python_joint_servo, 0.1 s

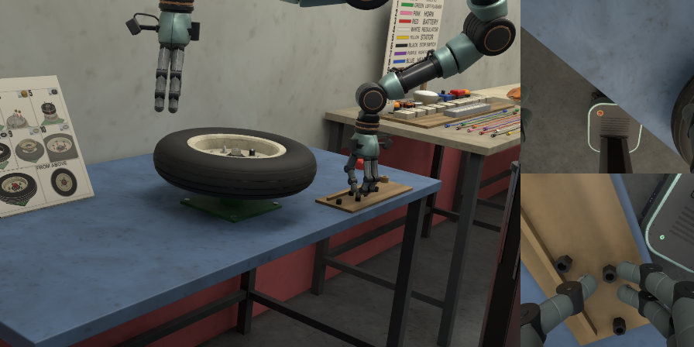R joints -31 23 90 23 -59 -120, 201 -374 39, 0 0 -100, -51 86 0, 16, tips 0 -17 145, 12 16 146, -12 16 147. L joints 50 -15 45 -10 -95 101, 637 90 315, 0 0 -100, 0 -100 0, 126, tips 0 75 145, 12 -74 147, -12 -74 147. Torso joints 939. Base. Camera 506 1303 528, -3 -96 -27, -100 1 9
right.servo_j([-0.545, 0.403, 1.577, 0.405, -1.029, -2.100])
right.gripper.move(0.016)
right.move_thumb(0.000, -0.017, 0.145)
right.move_index(0.012, 0.016, 0.146)
right.move_middle(-0.012, 0.016, 0.147)
left.servo_j([0.864, -0.263, 0.785, -0.171, -1.666, 1.757])
left.gripper.move(0.126)
left.move_thumb(0.000, 0.075, 0.145)
left.move_index(0.012, -0.074, 0.147)
left.move_middle(-0.012, -0.074, 0.147)
torso.move(0.939)
base.move(0.000, 0.000, 0.000)

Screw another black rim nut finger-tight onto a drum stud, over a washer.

right.servo_j([-0.523, 0.379, 1.526, 0.384, -1.003, -2.122])
